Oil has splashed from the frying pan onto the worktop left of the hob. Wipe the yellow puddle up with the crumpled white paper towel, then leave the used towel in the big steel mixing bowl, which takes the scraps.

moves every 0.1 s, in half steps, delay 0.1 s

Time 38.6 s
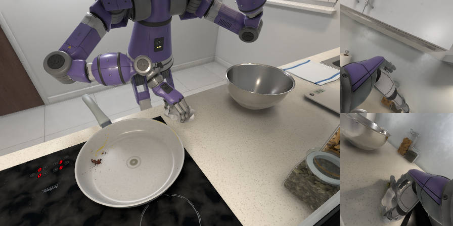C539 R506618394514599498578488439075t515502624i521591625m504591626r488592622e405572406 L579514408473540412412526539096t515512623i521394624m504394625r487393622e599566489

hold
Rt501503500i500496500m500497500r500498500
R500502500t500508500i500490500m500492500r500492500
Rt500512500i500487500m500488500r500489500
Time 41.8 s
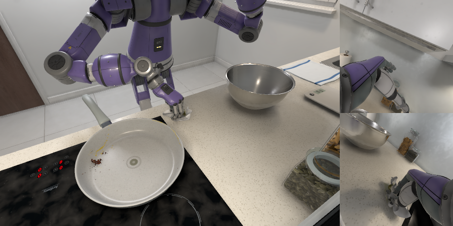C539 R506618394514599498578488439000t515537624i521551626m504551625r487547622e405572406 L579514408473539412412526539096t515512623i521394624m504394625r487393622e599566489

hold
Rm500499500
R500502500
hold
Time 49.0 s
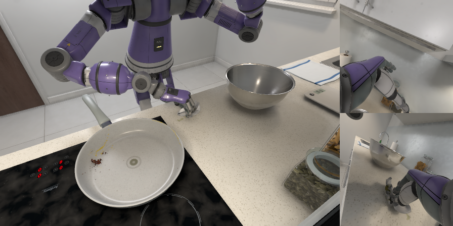C539 R517618400539592505590463477000t516540624i523550626m508550626r487547622e403568405 L580514408473539412412526539096t515512623i521394624m504394625r487393622e599566489

R466502495
R470502484
R479504475
R491504475
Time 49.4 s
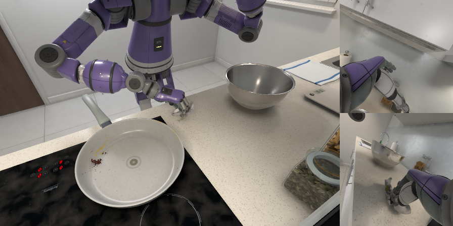C539 R511618398539592505590463477000t516540624i523550626m508550626r487547622e399564405 L579514409473539412412526539096t515512623i521394624m504394625r487393622e599566489

R505502478
R516502484
R523502493
R526502504
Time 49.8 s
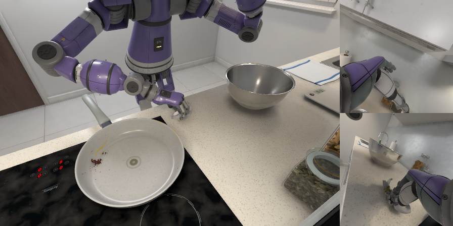C539 R513618395539592505590463477000t516540624i523550626m508550626r487547622e401563403 L579514408473540412412526539096t515512623i521394624m504394625r487393622e599566489

R524502513
R520502519
R509502521
R497502520
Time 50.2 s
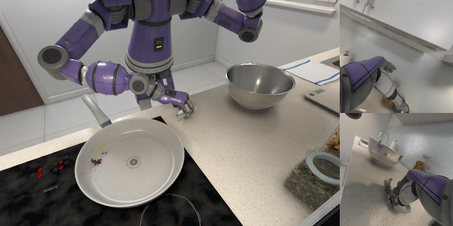C539 R517618397538592505590463477000t516540624i523550626m508550626r487547622e404567404 L579514408473540412412526539096t515512623i521394624m504394625r487393622e599566489

R488502514
R481502507
R476502497
R475502489
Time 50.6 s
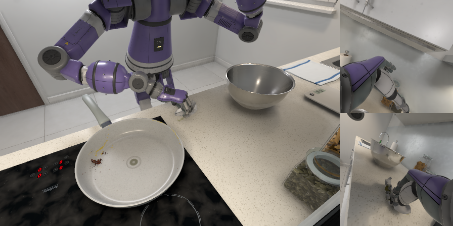C539 R514618399539592505590463477000t516540624i523550626m508550626r487547622e401566405 L579514409473539412412526539096t515512623i521394624m504394625r487393622e599566489

R480502481
R489502478
R507500467500504500500
R526498455500508500500
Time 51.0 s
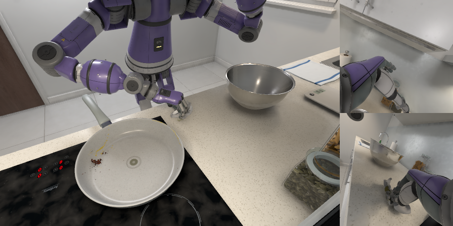C539 R511618395539592505590463477000t516540624i523550626m508550626r487547622e400563404 L579514409473539412412526539096t515512623i521394624m504394625r487393622e599566489

R539492451500510500500
R541486451500512500500
R532484460500510500500
R522488471498508500500
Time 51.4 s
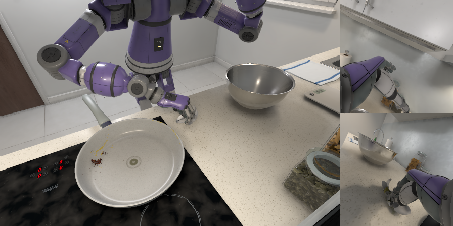C539 R518617386539592502588464470000t516540624i523550626m508550626r487547622e407565401 L580514408473540412412526539096t515512623i521394624m504394625r487393622e599566489

R513492482
R505498495500502500500
hold
hold
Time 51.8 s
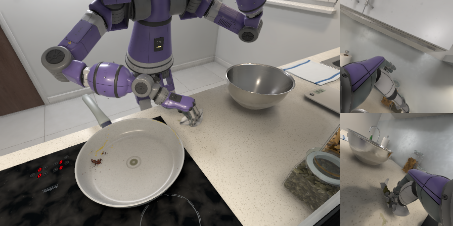C539 R521615383539592501587464468000t516540624i523550626m508550626r487547622e408566400 L579514408473539412412526539096t515512623i521394624m504394625r487393622e599566489

R500500500
hold
R495502505500498500500
R488506514500496500500
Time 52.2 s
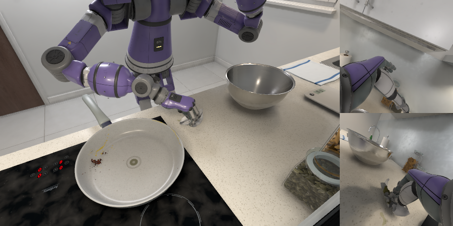C539 R520615383539592501587464468000t516540624i523550626m508550626r487547622e408566400 L579514408473539412412526539096t515512623i521394624m504394625r487393622e599566489

R476508525500492498500
R469512532500490498500
R465514536500488500500
R467512534500488500500
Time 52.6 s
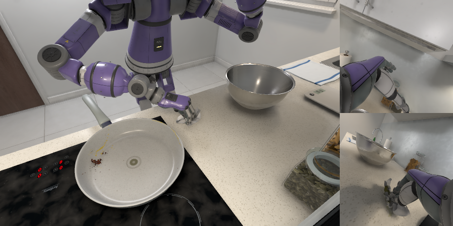C539 R515617388539592503589463473000t516540624i523550626m508550626r487547622e403563402 L579514408473539412412526539096t515512623i521394624m504394625r487393622e599566489

R471506518
R475504503e484472498
R479502491
R484502484
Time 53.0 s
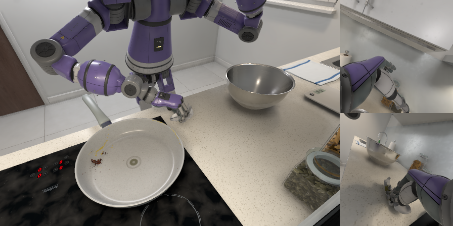C539 R510618391540592504590462477000t516540624i523550626m508550626r487547622e399558402 L579514409473539412412526539096t515512623i521394624m504394625r487393622e599566489

R493502481
R504502482e514482484
R515502490
R523502495
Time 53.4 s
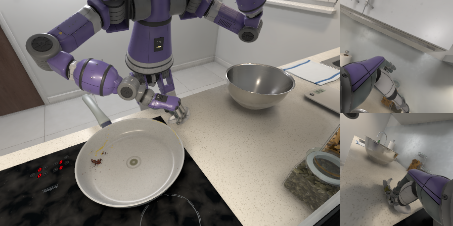C539 R509618388539592505590463477000t516540624i523550626m508550626r487547622e401555400 L579514409473539412412526539096t515512623i521394624m504394625r487393622e599566489

R525502507
R524502515
R515502520
R507502519
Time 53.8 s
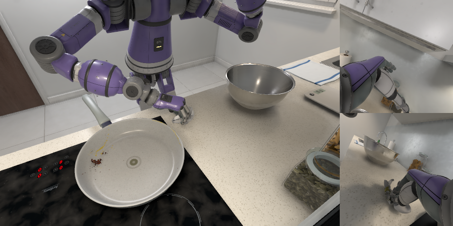C539 R513618389539592505590463477000t516540624i523550626m508550626r487547622e403559400 L579514408473540412412526539096t515512623i521394624m504394625r487393622e599566489

R494502515
R486502510
R480502501
R477502493
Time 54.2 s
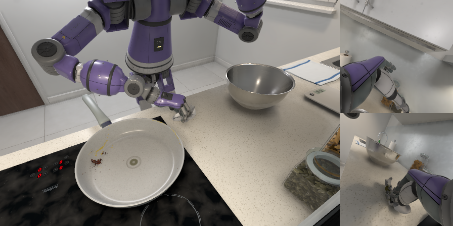C539 R512618392539592505590463477000t516540624i523550626m508550626r487547622e401559402 L579514408473539412412526539096t515512623i521394624m504394625r487393622e599566489

R480502487
R488502484
R496502485
R504502486
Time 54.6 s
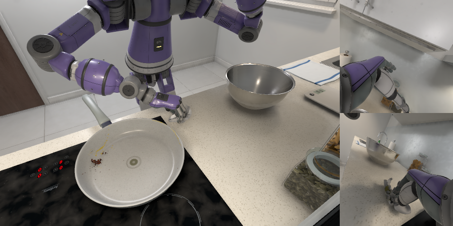C539 R509618390539592505590463477000t516540624i523550626m508550626r487547622e400556401 L579514409473539412412526539096t515512623i521394624m504394625r487393622e599566489

R511502491e516494486
R516502498
R518502504
R517502510
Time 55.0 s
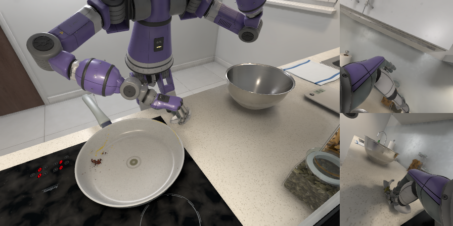C539 R511618388539592505590463477000t516540624i523550626m508550626r487547622e402556399 L579514408473540412412526539096t515512623i521394624m504394625r487393622e599566489

R513502512
R506502513
R498502512
R491502509
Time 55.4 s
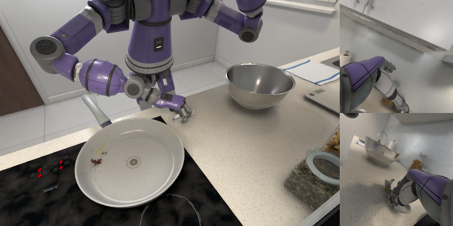C539 R513618390539592504590463477000t516540624i523550626m508550626r487547622e402558400 L579514408473539412412526539096t515512623i521394624m504394625r487393622e599566489

R485502504
R482502498
R483502492
R488502486
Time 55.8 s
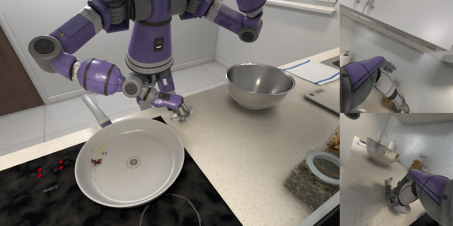C539 R510618391539592505590463477000t516540624i523550626m508550626r487547622e400556401 L579514409473539412412526539096t515512623i521394624m504394625r487393622e599566489

R494502483
R500502484
R512502489
R523502497
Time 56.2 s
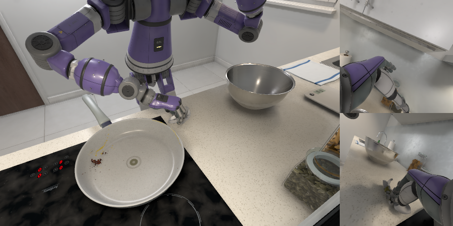C539 R509618388539592505590463477000t516540624i523550626m508550626r487547622e401554399 L579514409473539412412526539096t515512623i521394624m504394625r487393622e599566489

R538500503500504500500
R547496508500506500500
R551488511500508500500
R549480511500510500500
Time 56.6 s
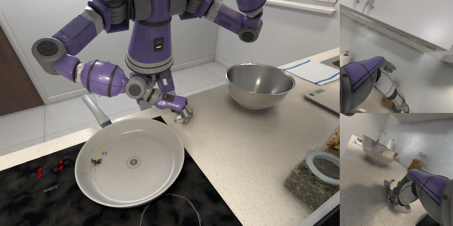C539 R517618389539592504589463474000t516540624i523550626m508550626r487547622e406562399 L579514408473540412412526539096t515512623i521394624m504394625r487393622e599566489

R543472508500510500500
R539468507498508498500
R529474506498506498500
R520484505
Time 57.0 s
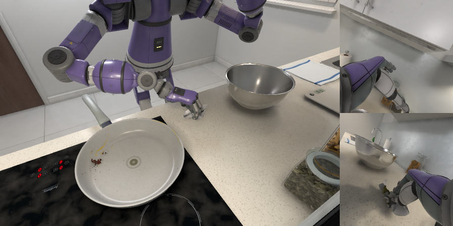C539 R526612391540592501587463469000t516540624i523550626m508550626r487547622e412567399 L579514408473539412412526539096t515512623i521394624m504394625r487393622e599566489

R510492501500502500500
hold
hold
hold
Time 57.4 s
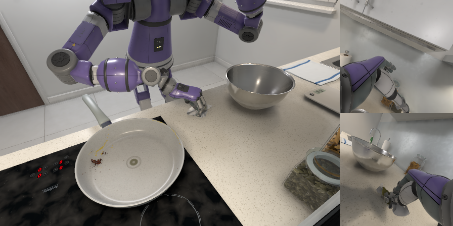C539 R528611391540592501587463467000t516540624i523550626m508550626r487547622e413568398 L579514408473539412412526539096t515512623i521394624m504394625r487393622e599566489

hold
R504492503
R509478505500498502500
R519456509
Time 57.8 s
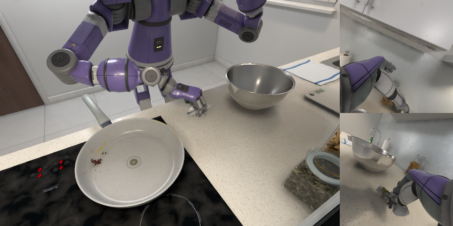C539 R528610391539592501587463468000t516540624i523550626m508550626r487547622e413567398 L579514408473540412412526539096t515512623i521394624m504394625r487393622e599566489

R527438512497498504500
R536420517497498504500
R542406520497498504500
R543406522499496506500
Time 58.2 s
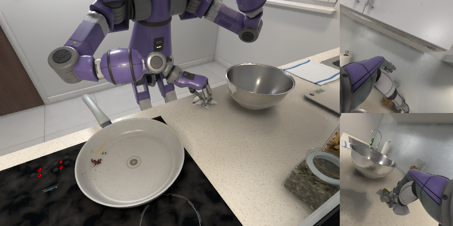C539 R534596394537593500588464469000t516540624i523550626m508550626r487547622e421562392 L579514408473539412412526539096t515512623i521394624m504394625r487393622e599566489

R547408523499496506500
R555422526497496506500
R564440531497496506500
R578460537497496508500
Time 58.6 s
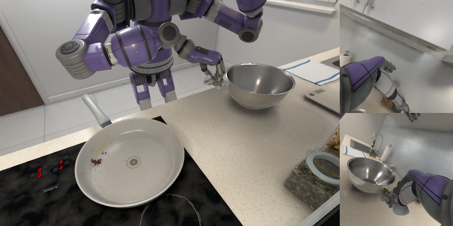C539 R544578399534594500590468472000t516540624i523550626m508550626r487547622e437555387 L579514408473540412412526539096t515512623i521394624m504394625r487393622e599566489

R587478540495496509500
R593492543495494509500
R597498546495494507500
R595504545495494507500
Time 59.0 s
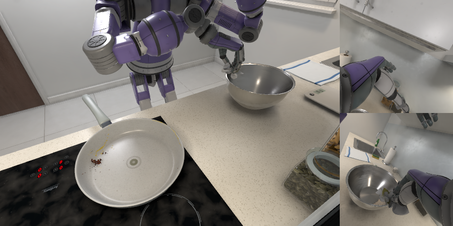C539 R562574408527596498593473477000t516540624i523550626m508550626r487547622e461551387 L580514408473540412412526539096t515512623i521394624m504394625r487393622e599566489

R593508545495494507500
R579518539497496506500
R568530534497496506500
R548546521
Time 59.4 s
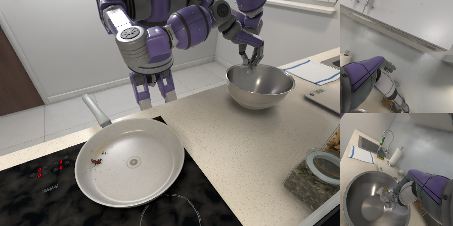C539 R580577417521598497596478481000t516540624i523550626m508550626r487547622e480549394 L580514408473540412412526539096t515512623i521394624m504394625r487393622e599566489

R531558512
R515572508e507546519
R509576505e502548518
R508578503e500544516
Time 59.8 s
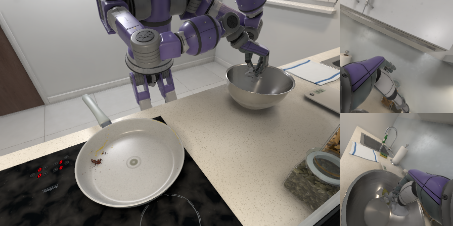C539 R586590420520598496596479482000t516540624i523550626m508550626r487547622e483557398 L579514408473540412412526539096t515512623i521394624m504394625r487393622e599566489

R508578503500500500500e502542516
R506570503
R506560503
R504542503
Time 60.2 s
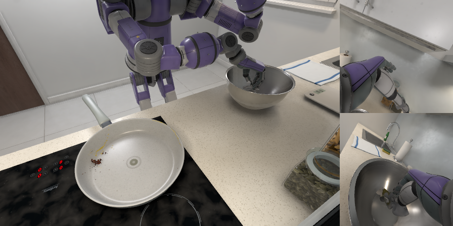C539 R588605420520598496596479482000t516540624i523550626m508550626r487547622e483564401 L579514408473540412412526539096t515512623i521394624m504394625r487393622e599566489

R502526502
R502512502
R500504500
R500500498
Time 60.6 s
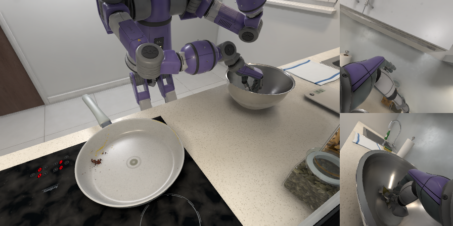C539 R588610421520598496596479482000t516540624i523550626m508550626r487547622e483566402 L579514408473539412412526539096t515512623i521394624m504394625r487393622e599566489

hold
hold
Rt503527487i496483492m497490495r500501500
Rt501512494i498497498m497500498r499508501
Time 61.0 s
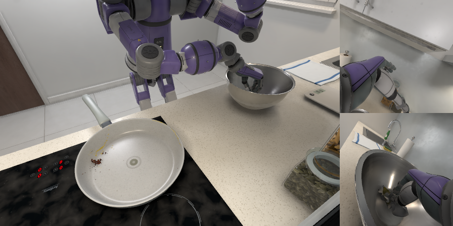C539 R588610420520598496596479482000t516540624i523551626m507550626r487547622e483566402 L579514408473539412412526539096t515512623i521394624m504394625r487393622e599566489

Rt500490499i499514500m498517500r499518501
Rt500479500i499523500m500521500r500526500
Rt500475502i499523500m500517500
Rt500485502i499514500m500512500r501511499
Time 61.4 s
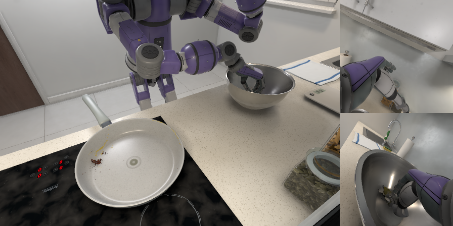C539 R588610420520598496596479482025t515527624i522567626m504567625r487569622e483566402 L579514408473539412412526539096t515512623i521394624m504394625r487393622e599566489

Rt500496501i499504500
hold
Rm500501500
hold
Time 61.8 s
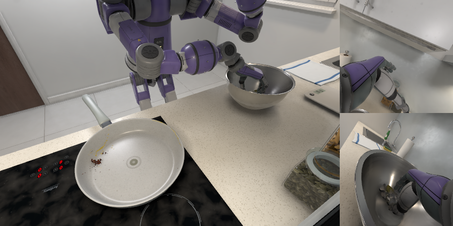C539 R588610420520598496596479482042t515518625i521575626m504575625r487575621e483566402 L579514408473539412412526539096t515512623i521394624m504394625r487393622e599566489

hold
hold
R500496500t500497500i500503500m500503500r500503500
R500484500t500491500i500509500m500509500r500509500
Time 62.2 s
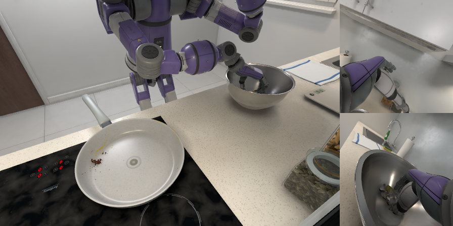C539 R588610420520598496596479482042t515519625i521575626m504575625r487576621e483566402 L579514408473539412412526539096t515512623i521394624m504394625r487393622e599566489

R500466498t500486500i500514500m500514500r500514500
R500442498t500483500i500516500m500516500r500517500
R498424500t500485499i500515499m500515499r500514500
R496410497t500490499r500509500
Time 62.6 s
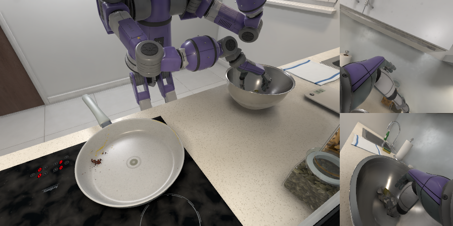C539 R588601420521598496596479482075t515502625i521592626m504592626r487593622e484560400 L579514408473539412412526539096t515512623i521394624m504394625r487393622e599566489

R491406495500502498500i500504500m500504500e496458481
R481408491503504494500e487466480
R472410486503504492500e473470476
R460416480506506489500
